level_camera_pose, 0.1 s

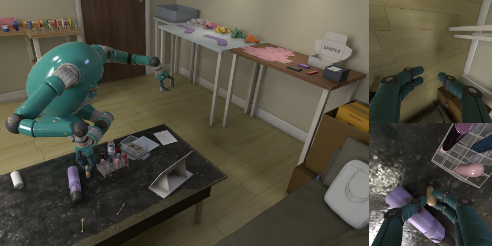R -443 963 1110, 1 100 1, 97 -1 -24, 6, tips 0 -13 144, 12 11 146, -12 10 145. L -57 864 1964, 49 86 12, 74 -48 46, 27, tips 0 23 145, 12 -21 146, -12 -21 146. Base. Camera 1438, 3 51 86, 100 -6 0
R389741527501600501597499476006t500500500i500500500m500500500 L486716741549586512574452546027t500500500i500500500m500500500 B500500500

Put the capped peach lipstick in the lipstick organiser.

R389739528500600502597500476000t500525487i500478490m500482492 L486716741549586512574452546028t500501499
